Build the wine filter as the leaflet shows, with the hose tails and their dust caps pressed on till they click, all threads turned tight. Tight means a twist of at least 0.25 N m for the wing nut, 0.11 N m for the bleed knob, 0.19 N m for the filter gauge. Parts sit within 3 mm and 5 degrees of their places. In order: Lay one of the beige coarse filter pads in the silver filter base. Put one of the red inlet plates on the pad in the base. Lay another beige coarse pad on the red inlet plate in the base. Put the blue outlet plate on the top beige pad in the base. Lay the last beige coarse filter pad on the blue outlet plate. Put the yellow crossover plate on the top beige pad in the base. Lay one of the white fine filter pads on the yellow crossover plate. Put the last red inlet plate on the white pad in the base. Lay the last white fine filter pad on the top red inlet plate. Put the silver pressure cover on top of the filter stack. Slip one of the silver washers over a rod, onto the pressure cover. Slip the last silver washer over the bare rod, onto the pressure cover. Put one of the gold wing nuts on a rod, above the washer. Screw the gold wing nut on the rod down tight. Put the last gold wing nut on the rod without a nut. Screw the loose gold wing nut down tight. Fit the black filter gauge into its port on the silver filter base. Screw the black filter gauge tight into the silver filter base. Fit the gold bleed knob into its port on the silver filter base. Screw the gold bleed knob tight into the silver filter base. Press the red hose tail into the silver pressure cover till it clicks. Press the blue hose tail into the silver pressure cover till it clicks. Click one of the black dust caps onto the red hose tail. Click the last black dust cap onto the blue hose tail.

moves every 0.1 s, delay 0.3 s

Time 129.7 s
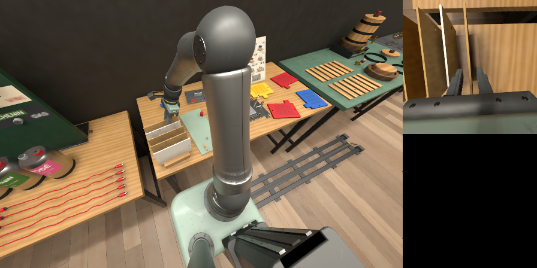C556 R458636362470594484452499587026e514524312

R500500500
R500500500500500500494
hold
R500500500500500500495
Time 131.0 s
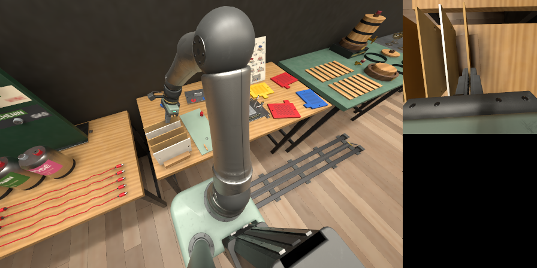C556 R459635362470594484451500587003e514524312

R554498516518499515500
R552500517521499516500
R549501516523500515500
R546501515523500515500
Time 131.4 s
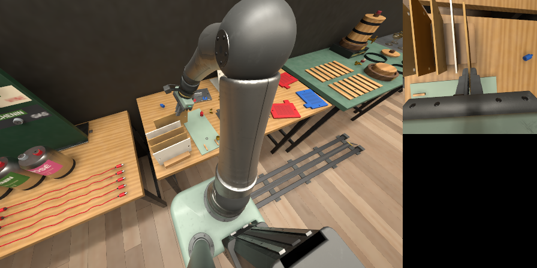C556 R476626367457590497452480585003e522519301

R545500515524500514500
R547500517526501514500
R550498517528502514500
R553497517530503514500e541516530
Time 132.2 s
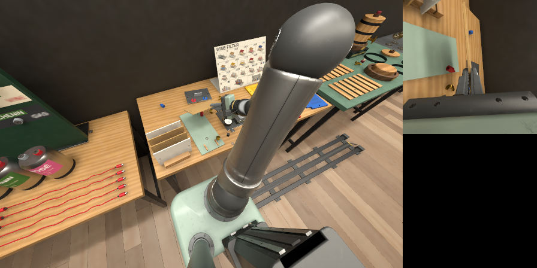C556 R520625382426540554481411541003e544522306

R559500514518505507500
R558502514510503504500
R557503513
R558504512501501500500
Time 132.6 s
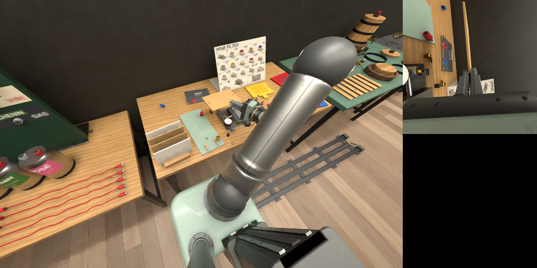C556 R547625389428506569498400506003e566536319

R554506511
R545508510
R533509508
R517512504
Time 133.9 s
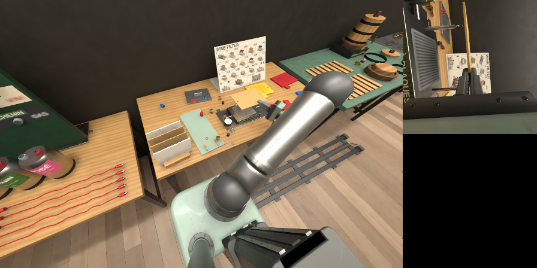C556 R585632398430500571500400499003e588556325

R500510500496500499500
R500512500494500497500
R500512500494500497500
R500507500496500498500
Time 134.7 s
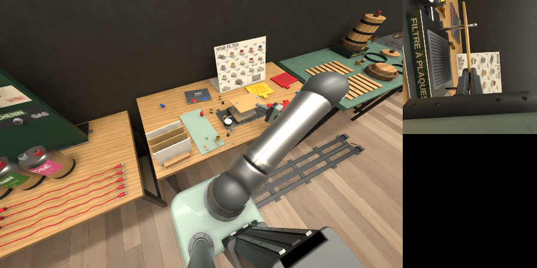C556 R584639397429509570497400509003e587558326

hold
R499500500
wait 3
R499514500497500499500
R499528501494500497500
R500529501493500497500
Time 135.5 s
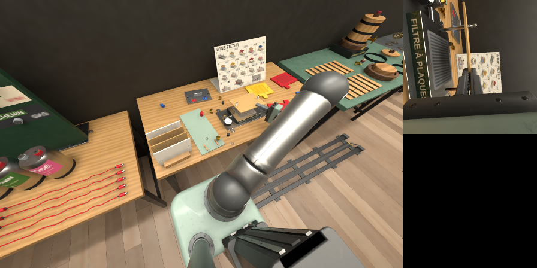C556 R584639397429509570496400509003e587557326

R499523501494500497500
R499513500
R500504500499500499521
R500501500499500500500
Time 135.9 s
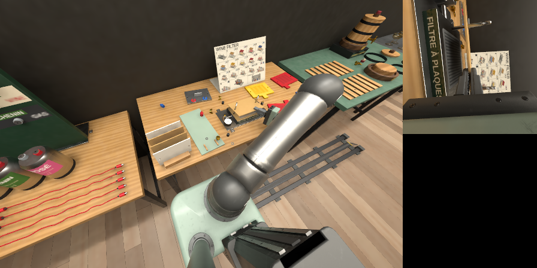C556 R584648398430516570493401516003e587561329

hold
hold
hold
R505499495
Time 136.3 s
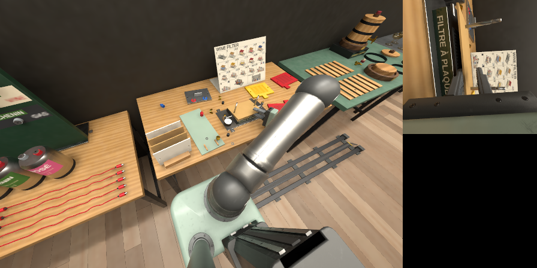C556 R584651398430519569492402519024e587562330

R510500490
R512500488
R511500489
R507500493
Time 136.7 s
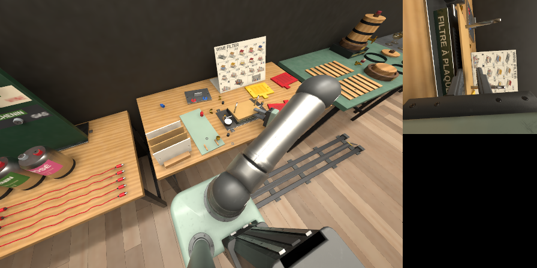C556 R586651396430519569492402519024e588562330

hold
hold
hold
R500490500
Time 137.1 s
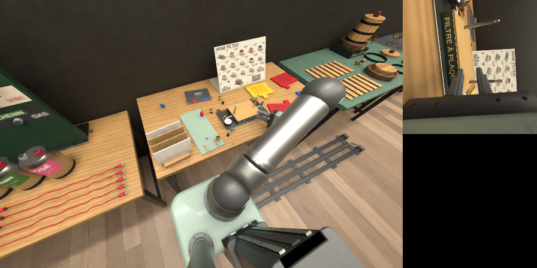C556 R589651392430519569492402519024e590563328

R500480500
R500479500
R500484501
R500491501
hold
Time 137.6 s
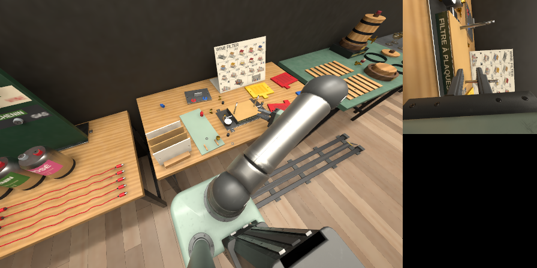C556 R589647392430519569492402519024e589559326

R500500500
hold
B500498500
B500490500
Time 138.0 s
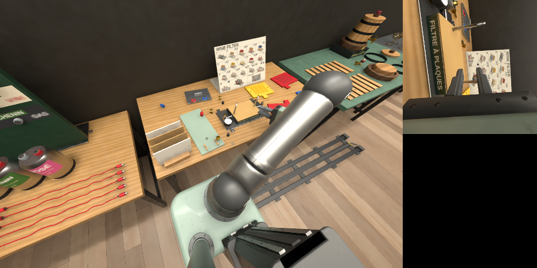C556 R589642393430519569492402519024e587556325

B500476500
B500462500
B500452500
B500448500
B500452500
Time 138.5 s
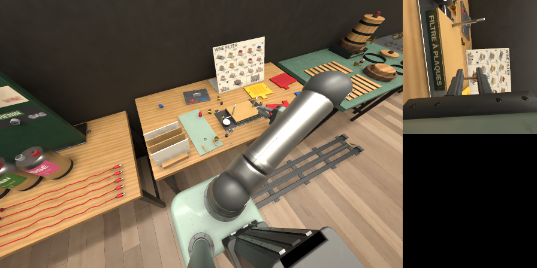C556 R589642393430519569492402519024e588556325

B500462500
B500476500
hold
hold
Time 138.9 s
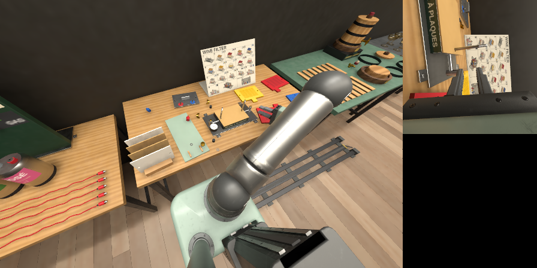C556 R589643393430519569492402519024e587556325

hold
hold
hold
R512503511497498487500
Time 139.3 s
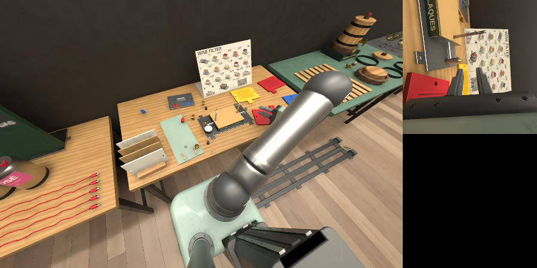C556 R589642393430519569492402519024e587556325

R524507521494495474528
R525507522493493469500
R525507519492491469500
R523507517491490470500
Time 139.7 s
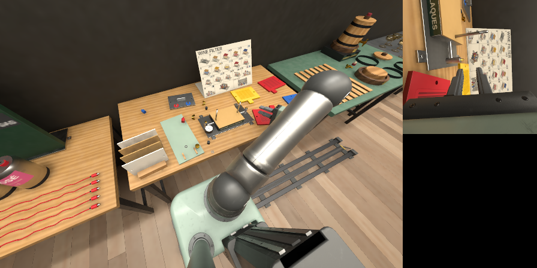C556 R591643395431526568484403521024e585556326

R523507516490489470500
R523506515489487471500
R522505515488485472500
R523505515487484473500
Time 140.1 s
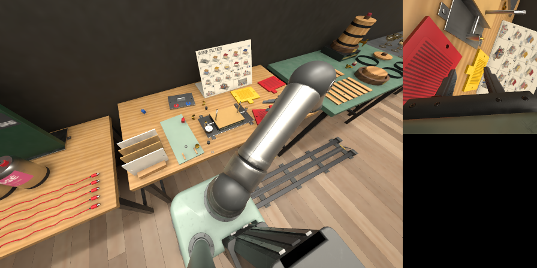C556 R602646403444563554440424525052e577553332

R524505515486483475500
R526506516485483477500
R527508517484483478500
R522513514486486483500
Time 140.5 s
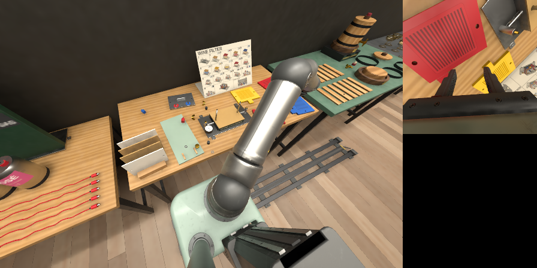C556 R613648410468590530409462517052e568557341

R515517510490490489500
R508512505495495494500
hold
hold
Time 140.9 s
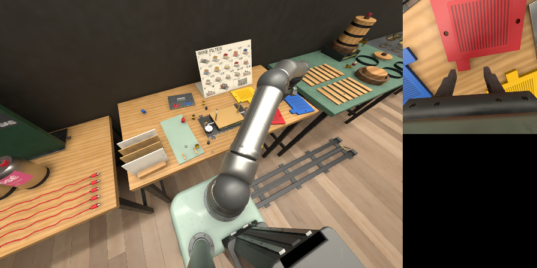C556 R624652417494600504400494498052e566572352

hold
hold
hold
R500500499
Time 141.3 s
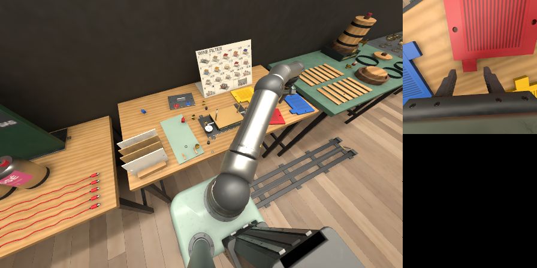C556 R626655419500600500400500493052e566577354

hold
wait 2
R501513500
R501524500
R501524500
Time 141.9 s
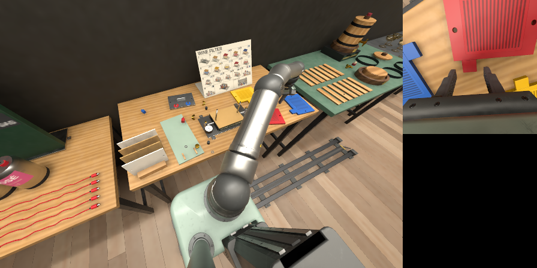C556 R626655419500600500400500494052e566577354

R500517499
R500513499
R499510500
hold
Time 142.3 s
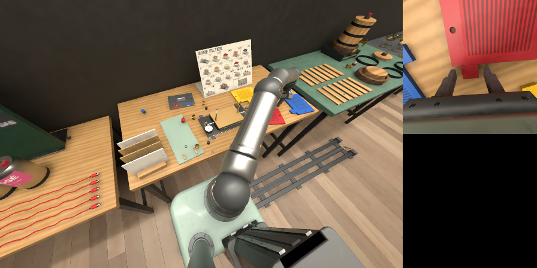C556 R626663419500600500400500494052e567580355

R500501500
hold
R500500500500500500470
hold
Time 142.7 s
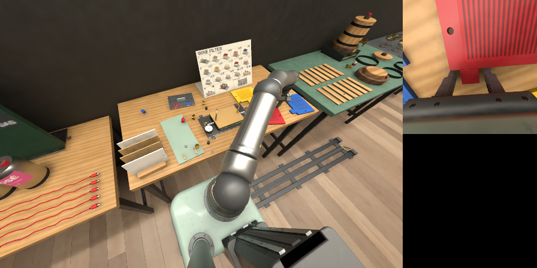C556 R626667418500600500400500494052e567582355

hold
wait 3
R500479500500501500500e496492499
R500457500500504500500e494482496
R498444499500513500500e495478495
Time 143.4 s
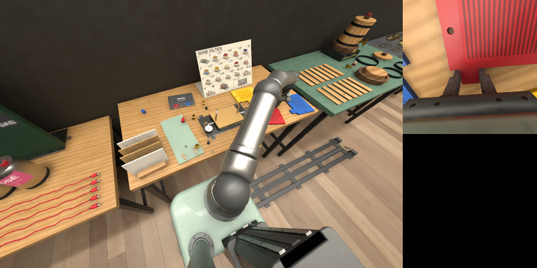C556 R626667418500600500400500494033e567582355

R497445497500522500500
R491447494499527501500
R484452491499530501500
R475465486499531500500
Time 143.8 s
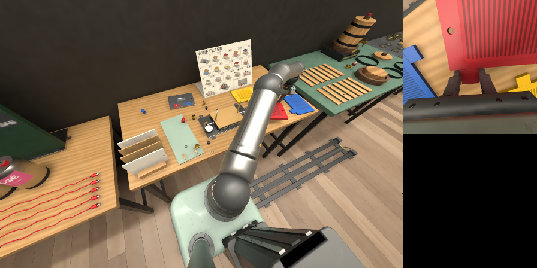C556 R626651418500600500400500503033e564575354

R466477481499531500500
R463487479500531501500
R463493479500531501500e460474490
R464497479499531501500
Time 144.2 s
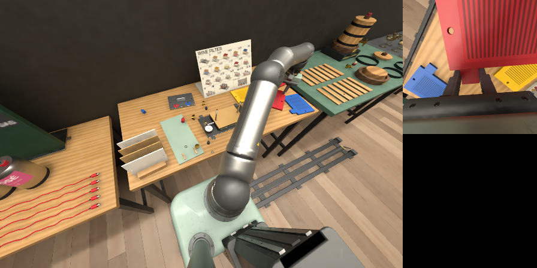C556 R619631414500600500412500547033e555561350

R464499480499531501500
R465499480499531501500
R465499480499531501500
R465499480500531501500
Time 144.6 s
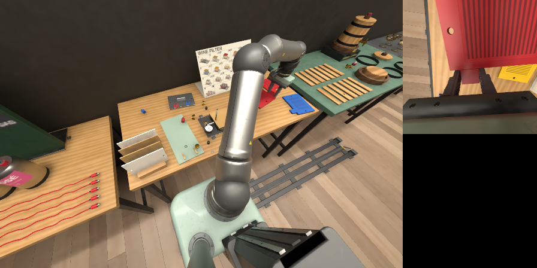C556 R602627405500600501444499583033e537548345

R465499479500531501500e466488485
R464500480499531501500
R463500480499531501500
R463499479500531500500
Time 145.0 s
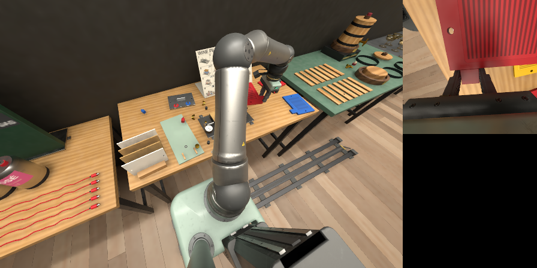C556 R587627396500600501490499599033e522541338

R462499478500531500500
R460499478500531501500
R458499477500531501500e464495474
R456500475500530500500e461498471
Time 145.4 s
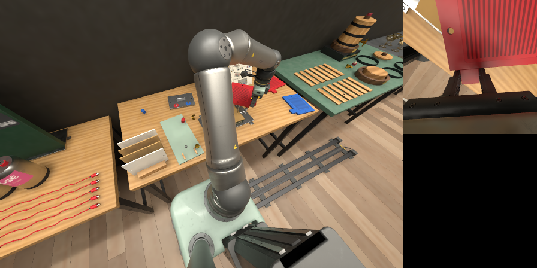C556 R571627386500600500538500593033e507537330

R455502475500528500500e462500469
R463504479500522500500e468502474
R473506485500515501500e477504482
R484509491500509501500e487504492
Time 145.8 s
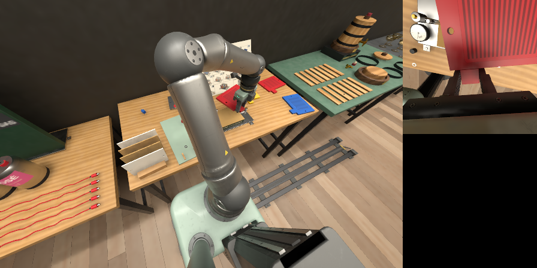C556 R552627375500600500576500565033e491534318

R493511496501504500500
R497507499501501500500
R499502500
hold
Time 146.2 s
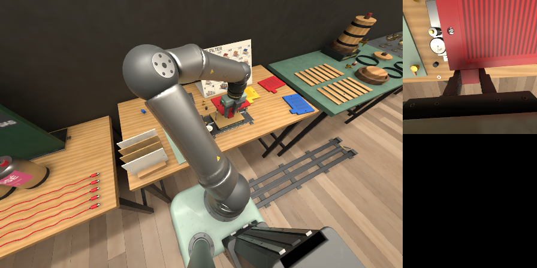C556 R540630368500600499590501543033e480536310

hold
R501503500
R501507500501501499500
R500510501
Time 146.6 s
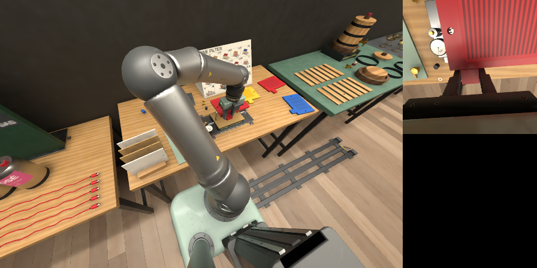C556 R539632368500600500591501542033e480537310

R500512501
R501515501
R500513500
R500508500
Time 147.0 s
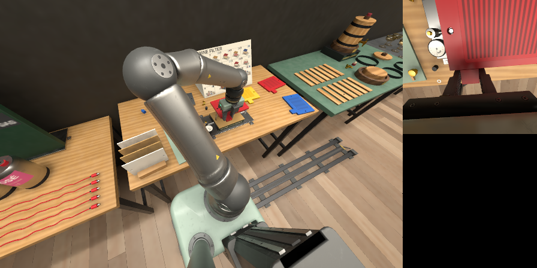C556 R539636368500600500591500541034e480537311

hold
hold
hold
R500500499497500498500
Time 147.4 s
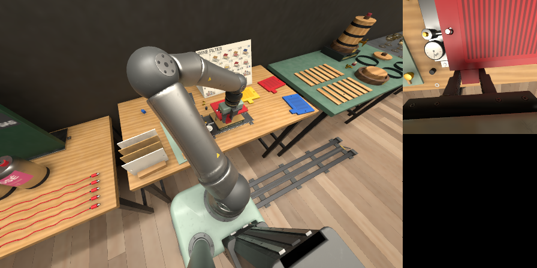C556 R539640368500600502591500541034e480538314

R500498498
R499499499497500498500
R499500501499500499500
R500499503
R503498502
